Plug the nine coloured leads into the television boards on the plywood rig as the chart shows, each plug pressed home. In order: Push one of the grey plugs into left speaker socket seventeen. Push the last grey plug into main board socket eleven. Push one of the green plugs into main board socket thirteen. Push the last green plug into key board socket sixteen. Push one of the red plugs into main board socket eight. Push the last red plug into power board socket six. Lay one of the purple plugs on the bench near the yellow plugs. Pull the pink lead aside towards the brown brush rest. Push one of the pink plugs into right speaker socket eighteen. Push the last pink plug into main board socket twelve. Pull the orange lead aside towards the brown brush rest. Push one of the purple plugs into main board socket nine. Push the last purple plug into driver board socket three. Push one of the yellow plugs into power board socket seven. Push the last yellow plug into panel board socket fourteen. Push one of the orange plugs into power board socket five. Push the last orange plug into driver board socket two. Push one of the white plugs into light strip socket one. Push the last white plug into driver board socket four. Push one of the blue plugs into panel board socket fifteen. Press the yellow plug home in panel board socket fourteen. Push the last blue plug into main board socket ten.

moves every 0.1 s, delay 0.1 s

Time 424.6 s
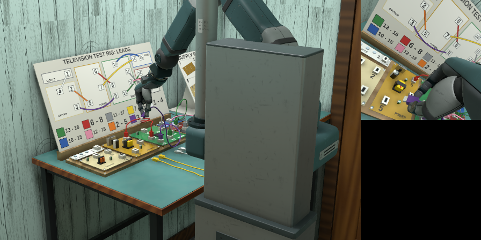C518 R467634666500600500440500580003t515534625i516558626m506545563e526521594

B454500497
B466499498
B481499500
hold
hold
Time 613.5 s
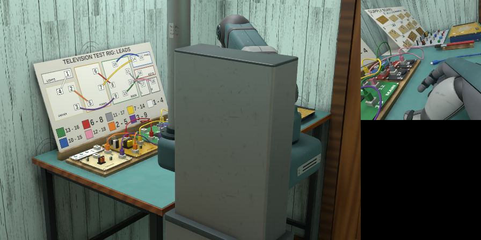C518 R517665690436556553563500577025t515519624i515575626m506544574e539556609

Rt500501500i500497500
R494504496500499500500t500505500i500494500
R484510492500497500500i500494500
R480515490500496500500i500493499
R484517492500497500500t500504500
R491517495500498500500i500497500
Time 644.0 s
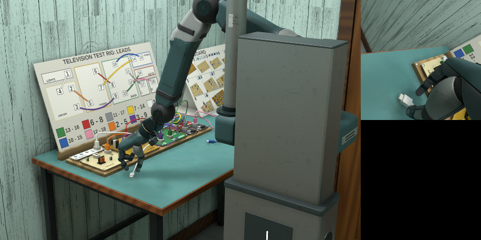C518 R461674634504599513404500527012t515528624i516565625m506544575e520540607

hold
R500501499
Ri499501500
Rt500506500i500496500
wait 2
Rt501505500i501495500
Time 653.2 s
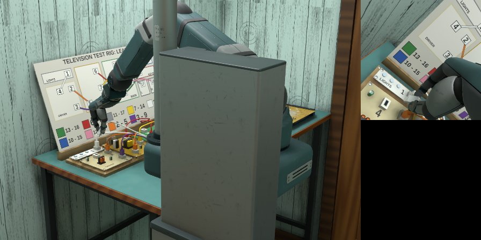C518 R432652664502599513431492572001t515536624i516559625m507545563e496547582

R495529501t501515495i502485495
R495527500t501510497i502490497
R497517500t500508498i501492498
R499506500
R500500499
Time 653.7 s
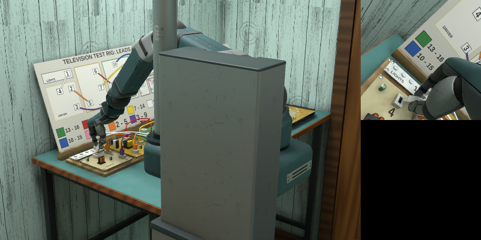C518 R431661664502599514430492571002t515535625i516560626m507545563e494556584

Rt501508497
hold
hold
R503503505
R506507509501501500500t500507498i501492497m500499501
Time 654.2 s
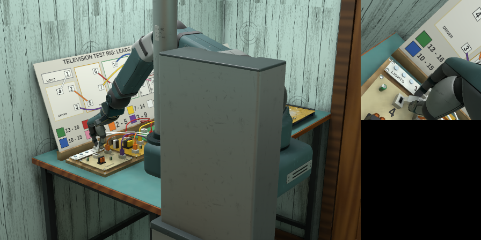C518 R431662664502599514430492571002t515535624i515560626m507545563e494557584

R505509508
R502508503i501493498m500499502
R500505500t500507498
R500502499
R498500497t501506499m500500501
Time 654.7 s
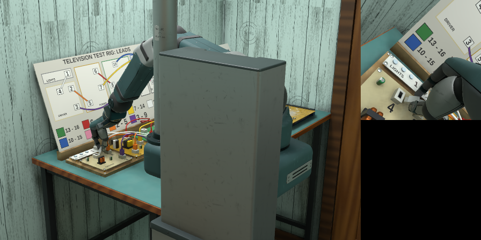C518 R432665666502599515431491571002t515535624i516560626m507544564e494560585

R497498495500499500500
R496497494
R497498495500499500500
R498498496i501494498m500500501
R498498496
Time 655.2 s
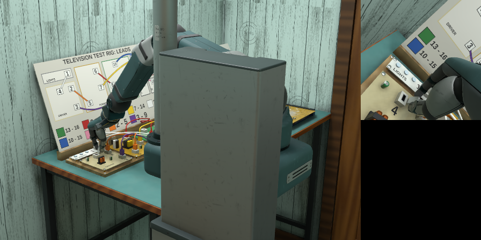C518 R431664664502599515430491570002t515535625i516559626m507544565e493558584

hold
hold
R500498500
R500495500
R500492500
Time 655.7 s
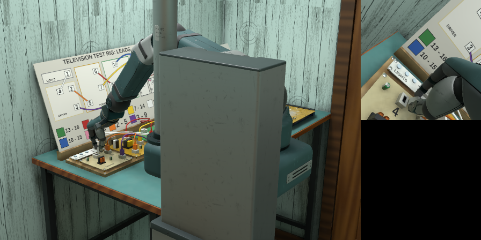C518 R430663664502599515429491570002t515535625i516559626m507544566e493557584

R500491499
R500494497500499500500
R499497495
R500499496
R500499498
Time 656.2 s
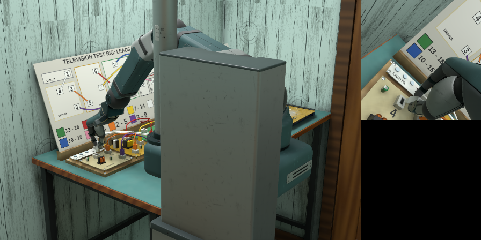C518 R430661662502599515429491570002t515535625i516559626m507544566e494555583

hold
hold
R499504500498500498500
R499508501496500497500
R498508502
R499504503
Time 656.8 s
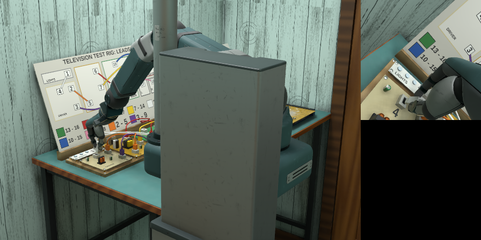C518 R430663663505599511429495570002t515535625i516559626m507544566e493558584

R499503502
R499503502
R499503500t500507497
R500502497t501509497i501492498m500500499
R499502496t501510497i501491498
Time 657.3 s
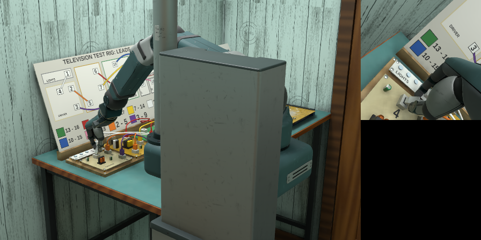C518 R429664663505599511429495570002t514535624i516559626m507544566e493559584

R497502495499499500500t502510497i502490497m500501498
R496501495t502511497i502488496
R496501495500499500500t503512496i502487495m500501498
R496501495500499500500
R497501496i502488496
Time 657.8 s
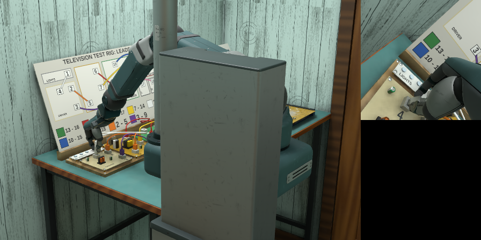C518 R428664661505599511428496569001t513536624i516559626m507545563e492558583

R497501498
R498501500
R500501500
R502501500
hold
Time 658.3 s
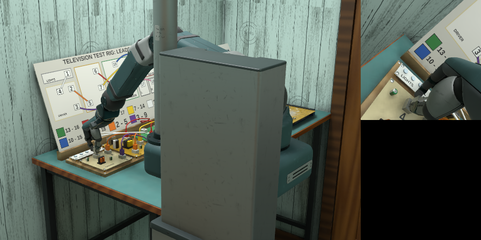C518 R427664661505599511428496569001t513536624i516559626m507545563e492559583

hold
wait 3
Rt503513496i502486495
R500502499
R501503499502497498500
R502503498503495497500
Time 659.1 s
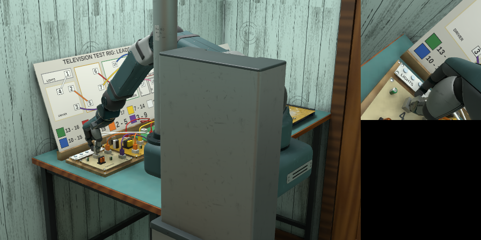C518 R428664661505599511428496569001t513536624i516559626m507545563e492559583

R502503498500500500500
R501504500497505503500
R501504501499504502500
R501504501502499500500
R501505499503496498500
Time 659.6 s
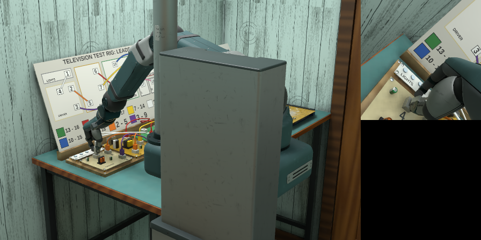C518 R428664661504599513427494568001t513536624i516559625m507545563e492558583

R502505498503496498500
R501506499501500501500
R501506500499503503500
R501506501498503502500
hold
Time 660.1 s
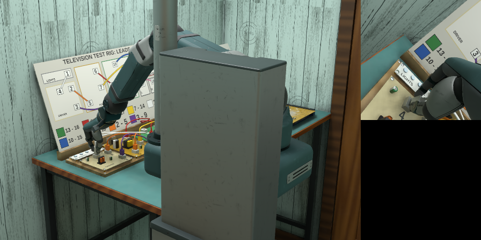C518 R428665661502599515427491568001t513536624i516559625m507545563e492558583

hold
R499506499501497498500t503515495i502485495
R498507498503495497500t503517495i503483494
R500508499501498499500t503517494
R502508500498502501500
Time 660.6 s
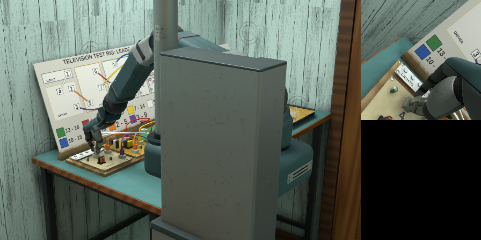C518 R428665661504598518425491565001t513535624i516558625m507545563e492558583

R503509500499501500500
R503509499501498498500
R501509499500499499500
R500509500498502501500
R500510500498501500500
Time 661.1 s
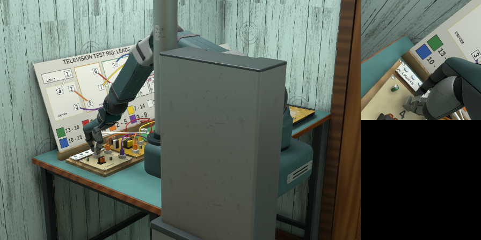C518 R428665661503598517425491566001t513536624i516559626m507545563e492559583

R500510500500499499500
hold
hold
R501507500
hold
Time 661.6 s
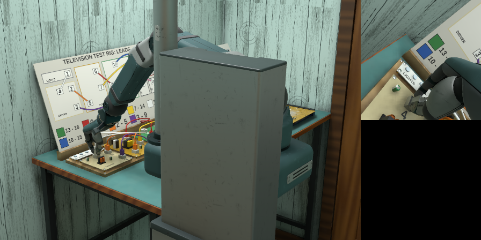C518 R428666661503598517425491566001t513536624i516559625m507545563e492559583

hold
R501505500t503515495i502485494
R500503500t503514496i502486495
Rt503513496i502487495
R500503500i502488496
Rt503512496
hold
Rt503512497
Rt502508498i501492498m499500502
Rt502501499i500499499m499498506
Rt502496500i500504500m500497508
Rt502495500i500504500m500499509
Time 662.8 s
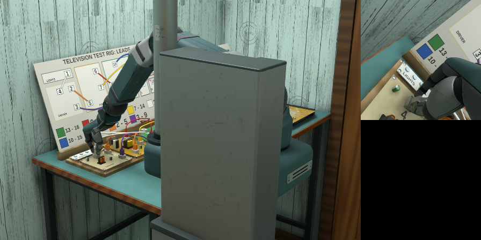C518 R428666661504598517425491566002t514534624i516560625m506544566e492559583

Rt502495501i500504500m500500508
R500500499t500497500m499502506
R496495495t500499500i499500500m500501505
R492489491499498500500m500501504
R491479489499498499500t500501500
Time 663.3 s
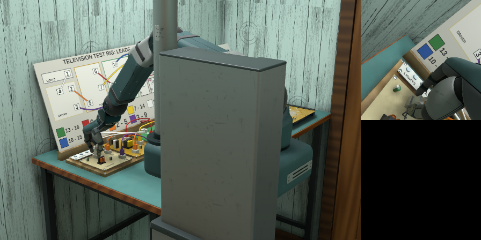C518 R427665660503599517425491565009t515530624i515564625m506544575e491557582

R493470490498498498500m500500499
R494460494496499497500
R496459497494499495500
R497471499m500500499
R499489499
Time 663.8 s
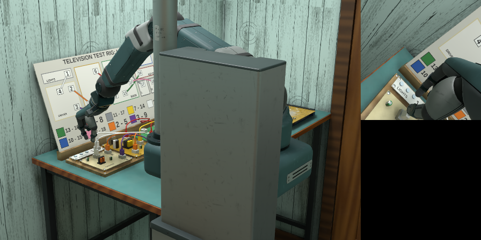C518 R424648656508599511423499564008t515530624i515563626m506544575e492547578

hold
R500500500
R503498499t500497500i500503500
R513488491499502500500
R525478484498505502500t500498500
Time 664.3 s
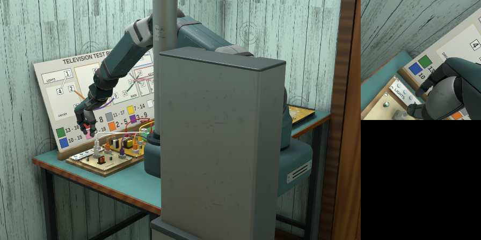C518 R424647655509599510423500564009t515529624i515564625m506544575e493544578

R534478483495512505500
R539487487491520508500
R541497491488527512500
R544503494488533516500
R546506494490534519500
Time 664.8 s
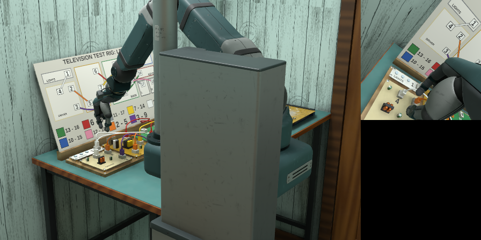C518 R444640647491599495453500588012t515528624i515566626m506544575e503528574

R547507494492533520500
R546507493494531521500
R546507493496529521500
R546508492499527521500
R542508492500523520500
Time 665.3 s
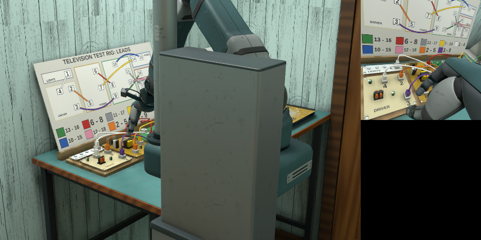C518 R463643644456590501501500600012t515528624i515566626m506544575e513522574

R527505495501515513500
R511502498
R502501500
hold
hold
